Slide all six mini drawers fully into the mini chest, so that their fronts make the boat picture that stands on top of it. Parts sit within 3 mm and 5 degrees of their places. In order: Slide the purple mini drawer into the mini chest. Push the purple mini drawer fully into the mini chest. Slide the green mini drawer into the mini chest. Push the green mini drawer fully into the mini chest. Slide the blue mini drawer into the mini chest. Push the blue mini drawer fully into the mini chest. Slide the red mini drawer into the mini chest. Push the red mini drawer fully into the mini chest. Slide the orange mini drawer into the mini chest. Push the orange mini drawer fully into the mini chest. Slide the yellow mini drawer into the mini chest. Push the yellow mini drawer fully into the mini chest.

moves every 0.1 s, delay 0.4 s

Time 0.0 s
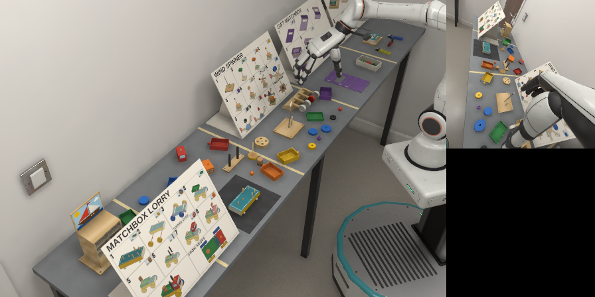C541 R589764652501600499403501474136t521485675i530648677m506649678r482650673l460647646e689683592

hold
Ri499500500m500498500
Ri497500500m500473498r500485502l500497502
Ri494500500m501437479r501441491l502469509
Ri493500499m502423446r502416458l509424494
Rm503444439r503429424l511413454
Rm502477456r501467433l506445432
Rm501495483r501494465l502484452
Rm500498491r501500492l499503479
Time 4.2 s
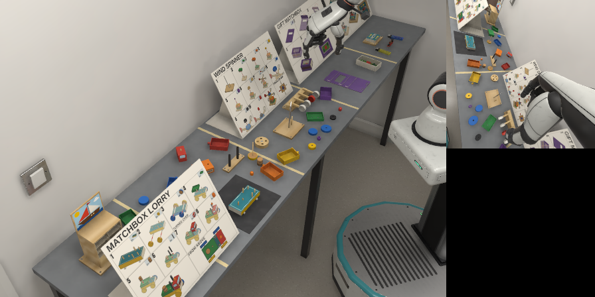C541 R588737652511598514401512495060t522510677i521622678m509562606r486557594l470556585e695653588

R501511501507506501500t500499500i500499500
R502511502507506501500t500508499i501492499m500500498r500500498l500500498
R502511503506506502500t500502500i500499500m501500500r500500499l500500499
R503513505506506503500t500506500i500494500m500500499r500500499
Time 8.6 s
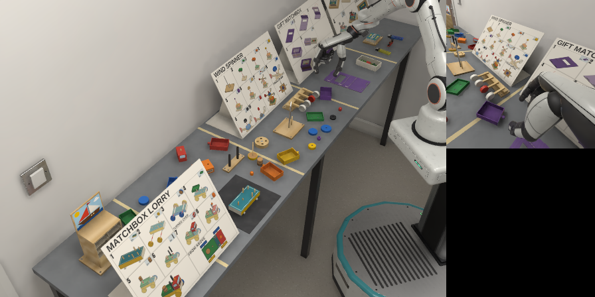C541 R611803724487593467402493518039t522525676i522608678m509562605r486557594l470556584e673688662

R501500500499499499500
hold
hold
R500499499
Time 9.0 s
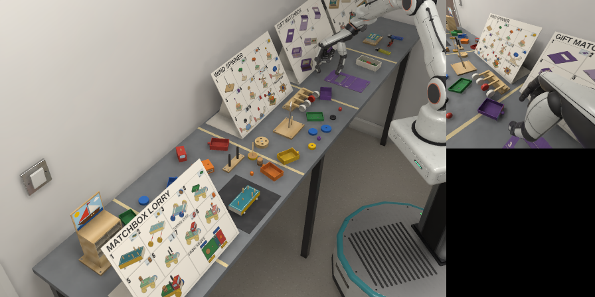C541 R613803726492592461401499517039t522525676i522608678m509562605r486557594l470556584e672692665

hold
hold
hold
hold
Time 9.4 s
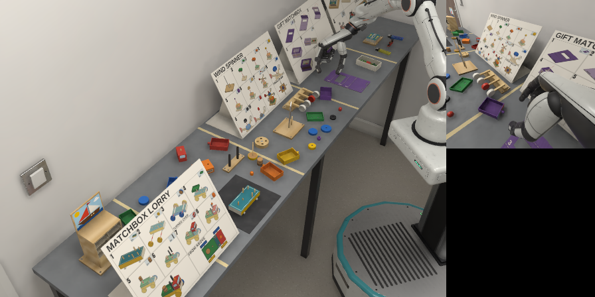C541 R614803726493591460401500516039t522525676i522608678m509562605r486557594l470556584e672693665

R500499498
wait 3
R499499496502501501500
R499500492504503503500
R499500489506504504500
R499501488508504503500
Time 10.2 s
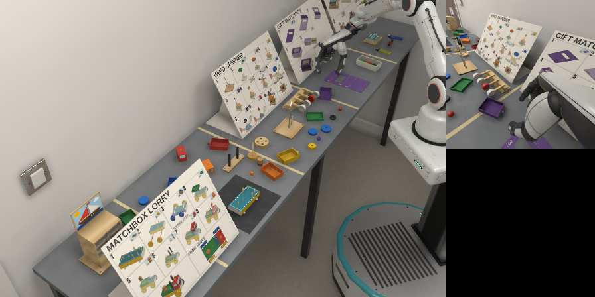C541 R614803726493591460401500516039t522525676i522608678m509562605r486557594l470556584e672693665

R498501487510504502500
R497501485510504501500
R497501485511503500500
R497502486511502498500
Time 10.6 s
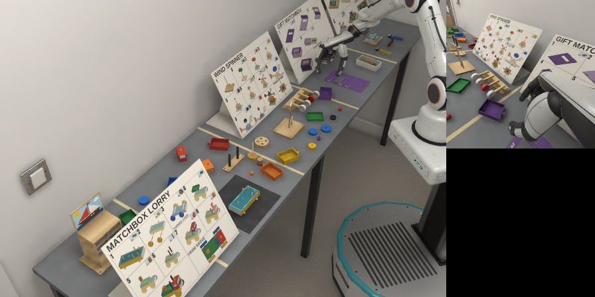C541 R613803723488593467402494520039t522525676i522608678m509562605r486557594l470556584e673688662

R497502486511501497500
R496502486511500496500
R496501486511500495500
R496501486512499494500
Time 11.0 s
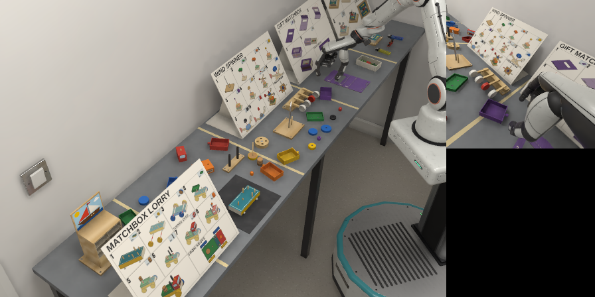C541 R612805718485597483404489524039t522525676i522608678m509562605r486557594l470556584e674678653

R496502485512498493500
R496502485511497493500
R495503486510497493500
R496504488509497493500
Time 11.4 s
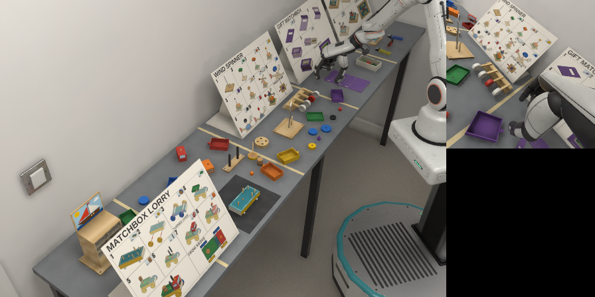C541 R611806714490600500403491523039t522525676i522608678m509562605r486557594l470556584e673671645

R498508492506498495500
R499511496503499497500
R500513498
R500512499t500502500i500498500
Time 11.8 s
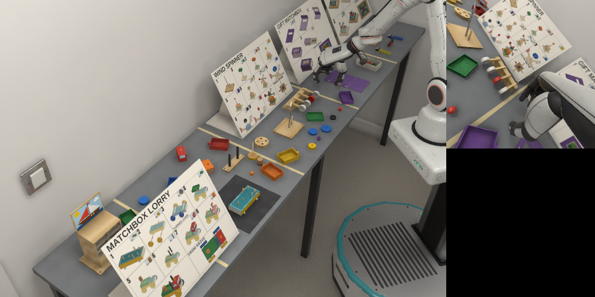C541 R610807709500599516402497518039t522525676i522608678m509562605r486557594l470556584e671666636

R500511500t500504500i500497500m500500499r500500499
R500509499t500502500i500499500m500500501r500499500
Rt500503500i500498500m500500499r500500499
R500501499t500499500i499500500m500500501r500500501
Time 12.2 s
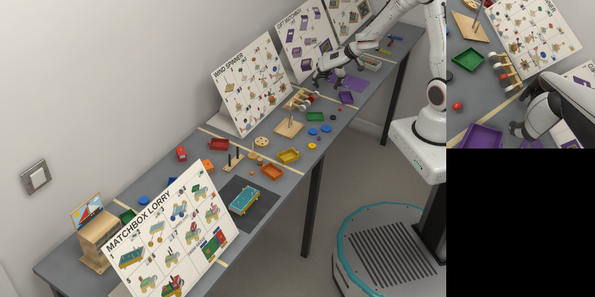C541 R610812708504598520401500517039t522525676i522608678m509562605r486557594l470556584e668667636

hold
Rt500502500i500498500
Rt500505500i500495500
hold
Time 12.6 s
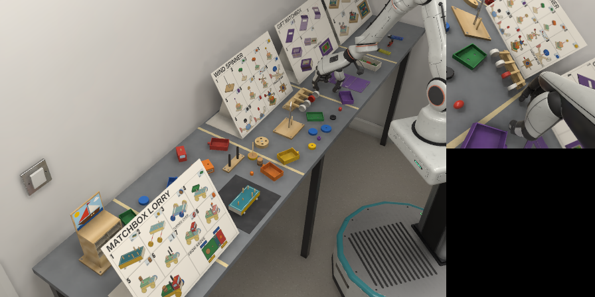C541 R610816708504598520401500517034t522528676i522606678m509562605r486557593l470556584e667669639

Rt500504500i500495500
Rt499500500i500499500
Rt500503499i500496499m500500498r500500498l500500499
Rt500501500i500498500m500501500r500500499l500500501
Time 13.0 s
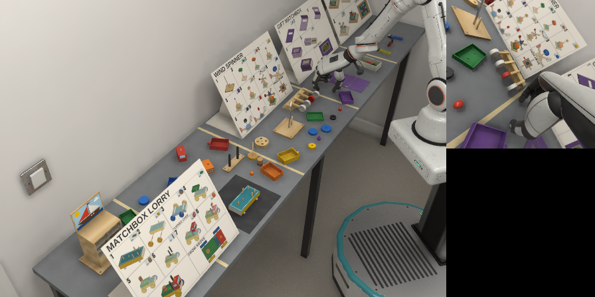C541 R610816708504598520401500517031t522530676i521603678m509562606r486557594l470556584e667669639

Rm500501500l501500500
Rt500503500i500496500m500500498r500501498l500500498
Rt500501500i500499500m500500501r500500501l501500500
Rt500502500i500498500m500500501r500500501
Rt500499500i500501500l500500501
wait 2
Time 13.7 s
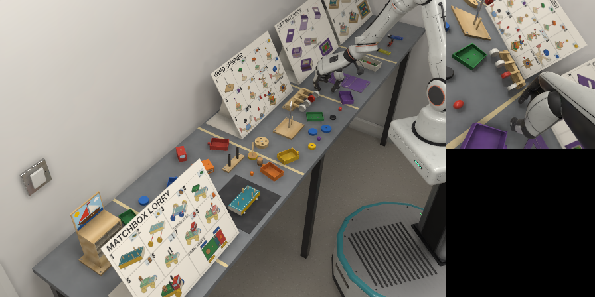C541 R610816708504598520401500517024t522535676i522598678m509562604r486557592l470556583e667669639

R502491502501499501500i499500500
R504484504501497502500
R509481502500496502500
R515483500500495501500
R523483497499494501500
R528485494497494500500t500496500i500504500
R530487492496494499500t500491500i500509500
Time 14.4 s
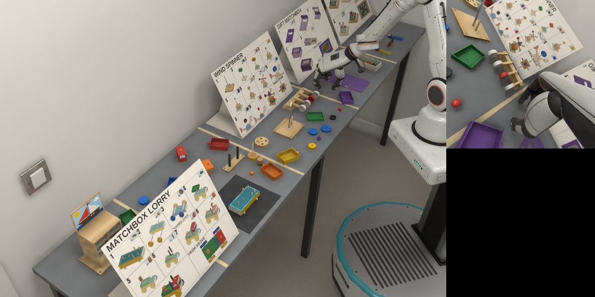C541 R610813709502598521401499515025t522534676i521599678m509562605r486557594l470556584e669668638

R527490492496494499500t500491500i500509500
R523494493497495498500
R519496494497496498500
R514497494497497498500
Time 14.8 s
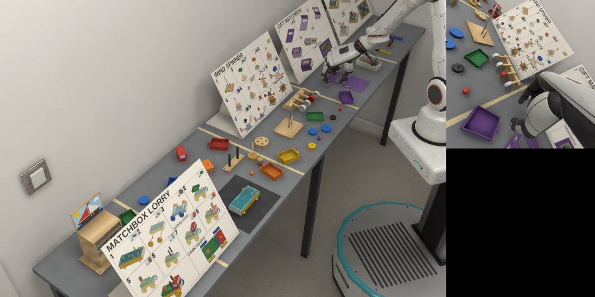C541 R619805708498598520400497506026t522533676i521599678m509562605r486557594l470556584e675664634

R510497496498498499500
R505498498499499499500
R502499498499499499500
hold
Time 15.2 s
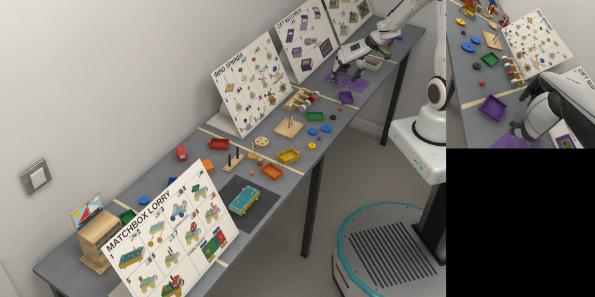C541 R630802706498599516400498498039t522525676i521608678m509562605r486557594l470556584e680663633

R500500499
hold
hold
R497506494
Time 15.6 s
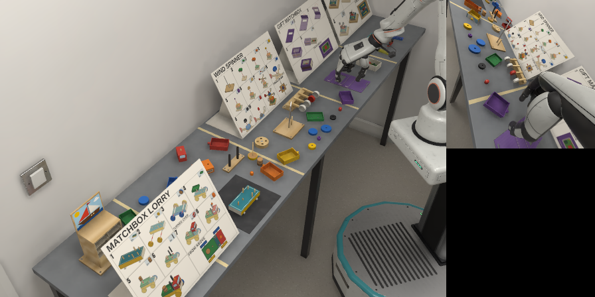C541 R632801705499599514400499496039t522525676i521608678m509562605r486557594l470556584e681663632

R495513489
R494519487
R495521489
R497520492
R499517497t500502500i500498500
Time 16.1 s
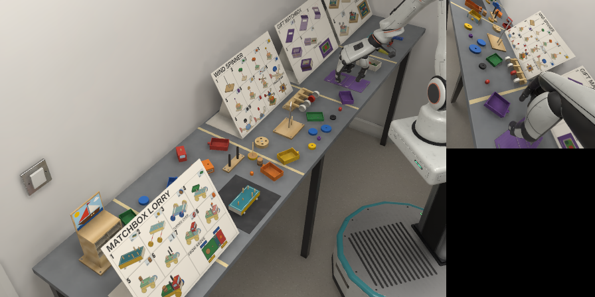C541 R632802704499599514400500496039t522525676i521608678m509562605r486557594l470556584e680663633

R500514499t500504500i500496500m500500499r500500499
R500511499t500502500i500498500m500499500r499500500
R500505499t500503500i500497500
Rt500499500i500501500m500500501r500500501
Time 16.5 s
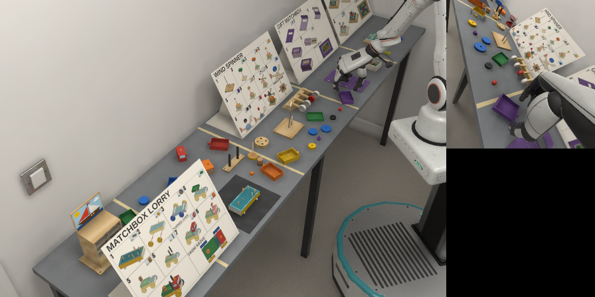C541 R630811699499599514400500496039t522525676i521608678m509562605r486557594l470556584e678665636

hold
Rt500502500i500497500
Rt500504500i500495500
hold
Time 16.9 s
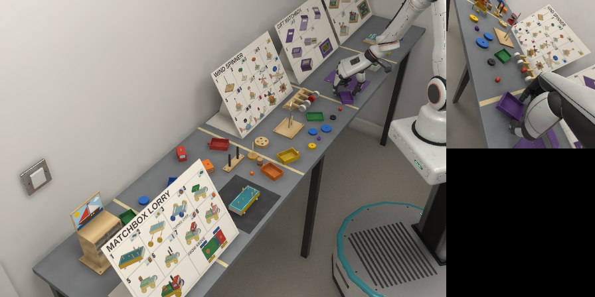C541 R630816699499599514400500496034t522527676i521605678m509561605r485557593l469556584e678667640

Rt500504500i500495500
hold
Rt500503500
Rt500501500m500500499r500500499
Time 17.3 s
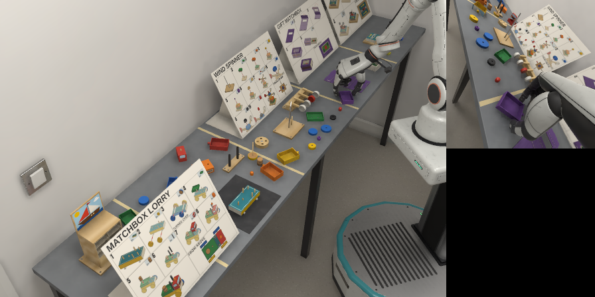C541 R630816699499599514400500496031t522530676i522602678m509562606r486557594l469556584e678667640

Rt500505499i500494498m500500496r500500496l501500497
Ri500493498m500499495l501501496
Rt500507499i500493499m500500495r500500496
Rm500500495r500500496l501501496
Rm500500495r500500496
Ri501494499m500500496r500501496l501501497
R501498499m500500496r500501496l500501497
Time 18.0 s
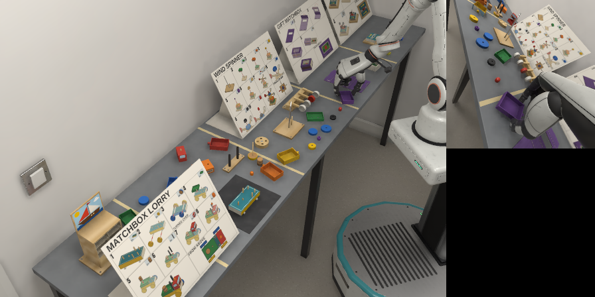C541 R630816699499599514400500496027t521532676i521599677m509562602r486557591l470556582e678667640

R503490498m500500496r500501496l500501497
R505479496
R508466493m500501497r499501497l500501498
R511457491
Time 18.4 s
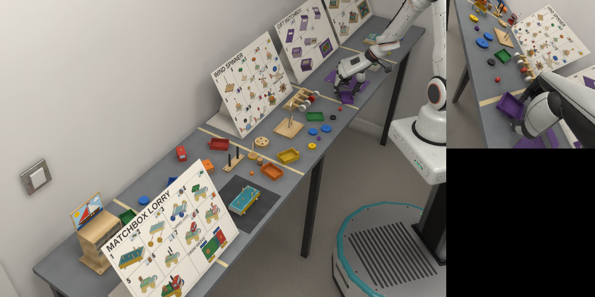C541 R630816699499599514400500496026t521533676i521599678m509562596r486557586l470557578e678667640

R512456490499500500500
R511459490m500501499r500502499l500500499
R510463492499500500500
R508468493
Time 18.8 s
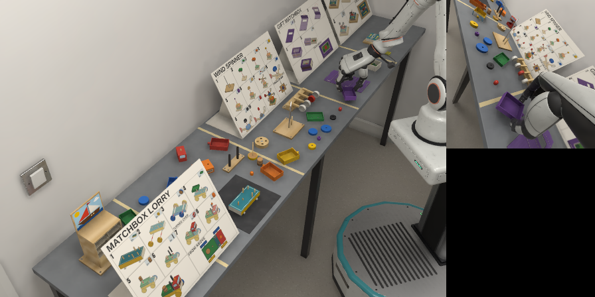C541 R632808698499599514400499496026t521532676i521599678m509562592r486558582l470558574e680663633

R506474493499500499500
R505479494
R504484495
R503488497
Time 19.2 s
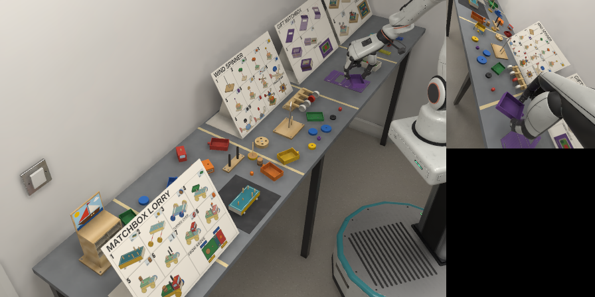C541 R637790695498599515400498496027t521532676i521599678m509563590r486560581l469559573e684656617

R502494498500500499500
hold
hold
hold
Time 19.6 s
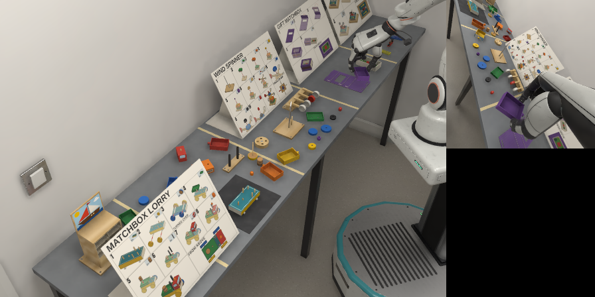C541 R640780693498599514400499496027t521532676i521599678m509564590r486560580l469559573e686654608

hold
hold
B501501499
B503504497
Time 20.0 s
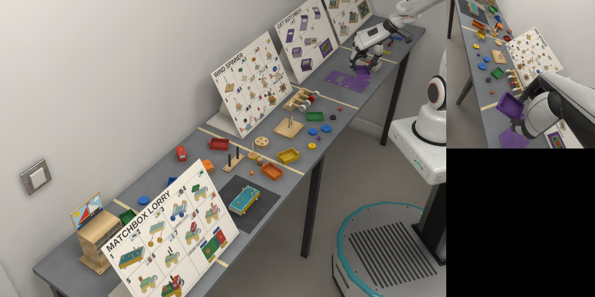C541 R641779692499599514400500496027t521532676i521599678m509564590r486560580l469559573e686654607

B506508494
B510513491
B514517487
B517522484
B520525481
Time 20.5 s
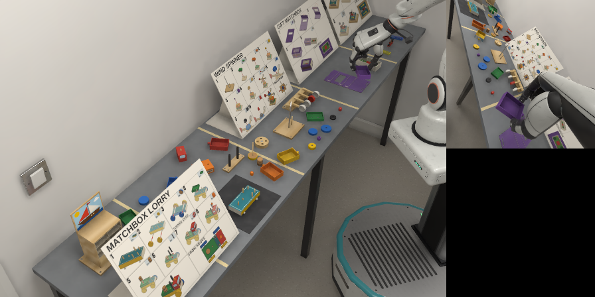C541 R641779692499599514400500497027t521532676i521599678m509564590r486560580l469559573e686654606

B523529479
B526532476
B529536473
B532539470
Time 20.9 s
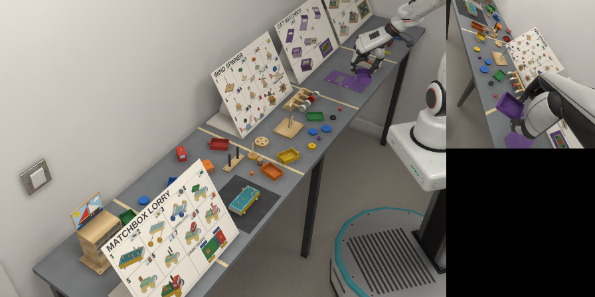C541 R640779684500599514400500501027t521533676i521599678m509564590r486560580l469559573e683654598

B534542468
B536545466
B539548464
B541549463
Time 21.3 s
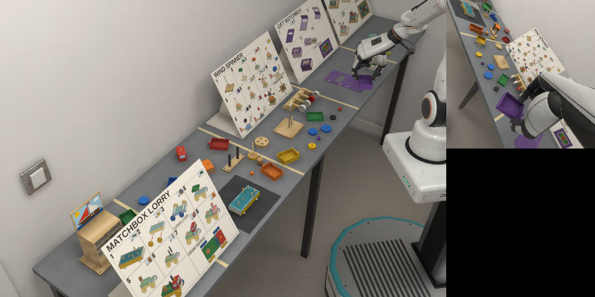C541 R639779672501599514400500509027t521532676i521599678m509564590r486560580l469559573e675654583

B543551461
B544553459
B545555458
B546555458
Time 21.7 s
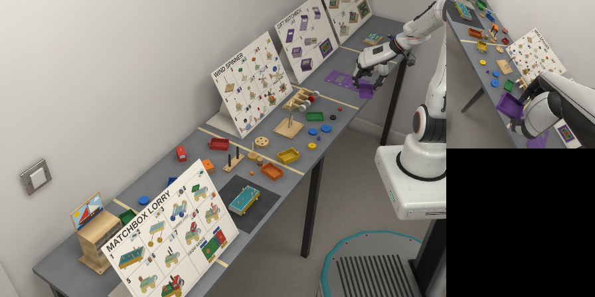C541 R637779655502599514402500519027t521532676i521599678m509564590r486560580l469559573e663654564

B547556457
B547556457
B547557457
B548558456
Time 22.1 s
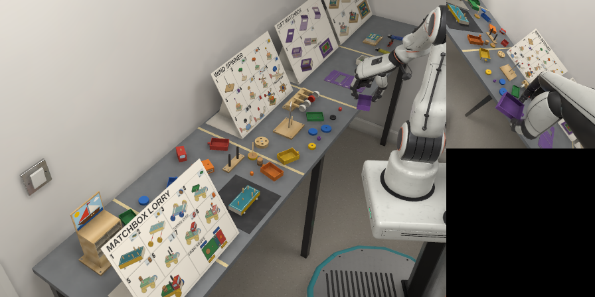C541 R631779635504599513405500532027t521532676i521599678m509564590r486560580l469559573e646654542

B547556457
B545554459
R500500501 B545554458
B542551461
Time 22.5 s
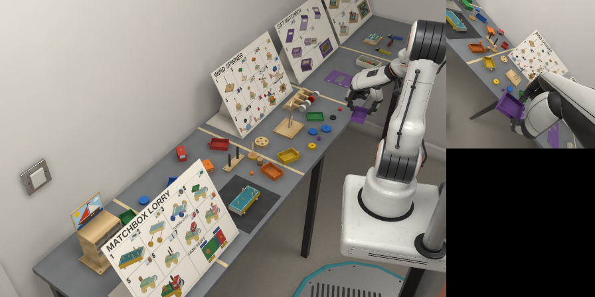C541 R622779615506599513410500544027t521532676i521599678m509564590r486560580l469559573e625654521

B541550462
B540549463
B538546465
B536544467
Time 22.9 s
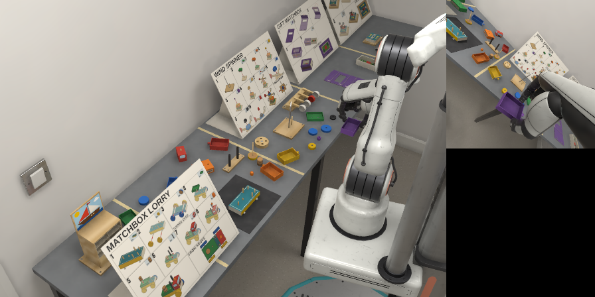C541 R611778598508599512416500555027t521532676i521599678m509564590r486560580l469559573e602654503

B533540470
B530537472
B526532475
B524530477
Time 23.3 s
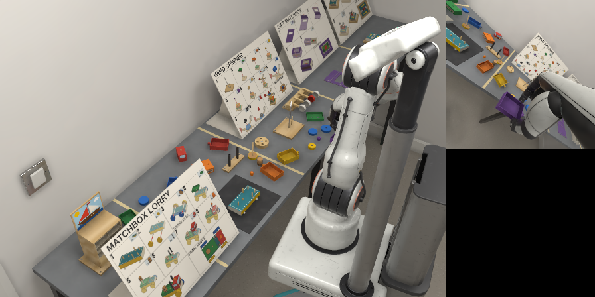C541 R600778583509599511423500564027t521533676i521599678m509564590r486560580l469559573e580654491

B521526481
B517522484
B514518486
B511514490
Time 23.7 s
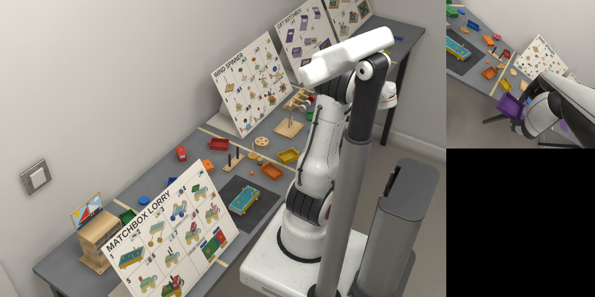C541 R591778574510599510428500570027t521532676i521599678m509564590r486560580l469559573e562654482

B507509493
B504505496
hold
hold
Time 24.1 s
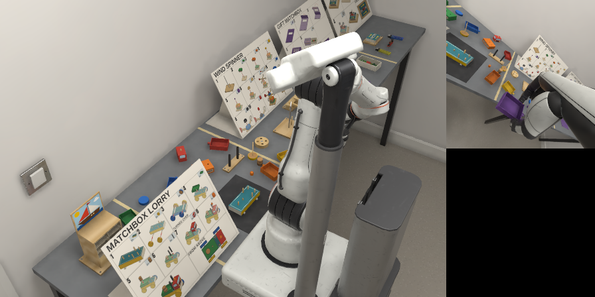C541 R585778569510599510432500573027t521532676i521599678m509564590r486560580l469559573e551654478

Rt502506499
hold
hold
R490503505501501500500
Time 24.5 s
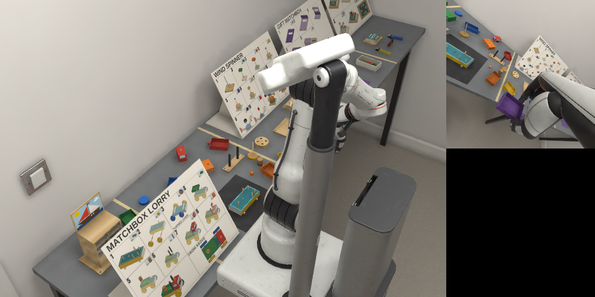C541 R584778568510599510433500574027t521533676i521599678m509564590r486560580l469559573e548654477

R480506511501503500500
R468510516502505499500
R459512521503507499500
R453512522503508499500
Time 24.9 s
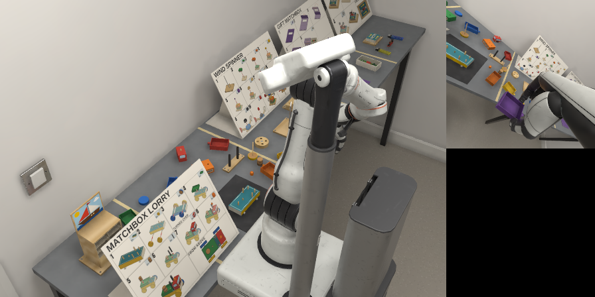C541 R584779568510599510433500574027t523532676i521599678m509564590r486560580l469559573e548654477

R450510522503508499500t499506499
R448508520503508498500
R448507518503508498500
R448505515502508499500
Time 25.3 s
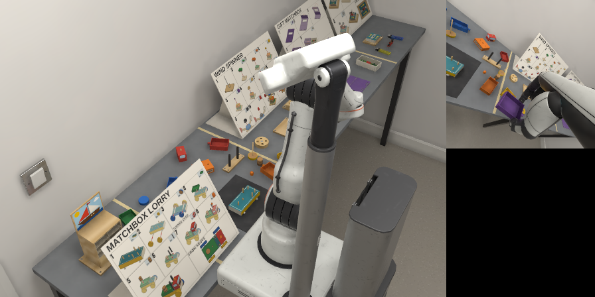C541 R569784576512599511439499580027t523532676i521599678m509564590r486560580l469559573e546654477

R448504512502509499500
R449501509502509499500
R449500504502508499500
R450498499502508498500
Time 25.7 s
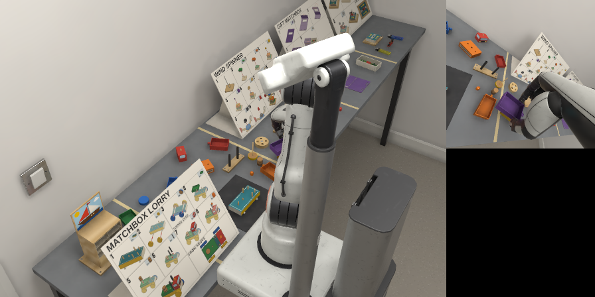C541 R547788584517598511450499587027t522533676i521599678m509564590r486560580l469559573e542654477

R450497495502508498500
R450496489502508499500
R453498484502508499500
R454498479502508499500
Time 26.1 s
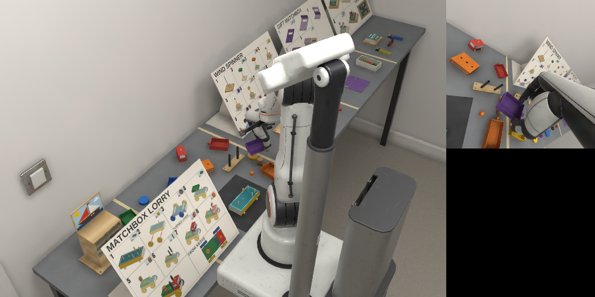C541 R526790586522597510462499593027t522533676i521599678m509564590r486560580l469559573e538654479

R454499476501508498500
R454498472500508498500
R455497469499508498500
R456496466498508498500
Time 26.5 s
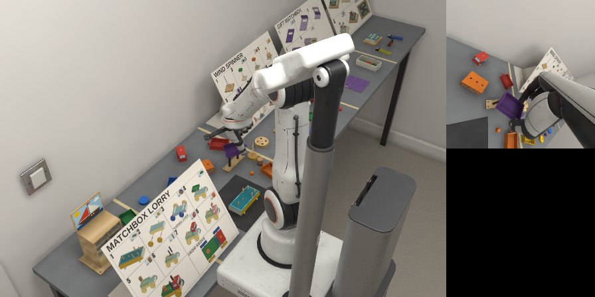C541 R505789580526596510475497597027t521533676i521599678m509564590r486560580l469559573e534654478

R457496464497508498500
R459497462496508497500
R461498460496508497500
R463500459495508497500
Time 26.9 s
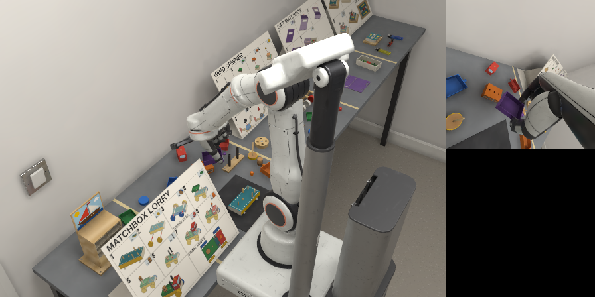C541 R486787567530595508488496599027t521533676i521599678m509564590r486560580l469559573e529654477

R465501458494507497500
R465501457494507497500
R467501456495508497500
R469502456495508497500
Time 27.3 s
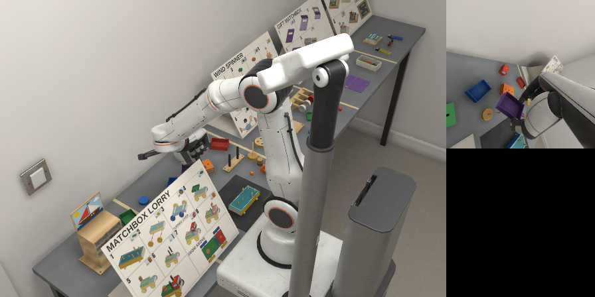C541 R470786549535594502500498600027t521533676i521599678m509564590r486560580l469559573e521656478

R469502455494507497500
R470502456494507497500
R471502456495507497500
R471503455495508497500
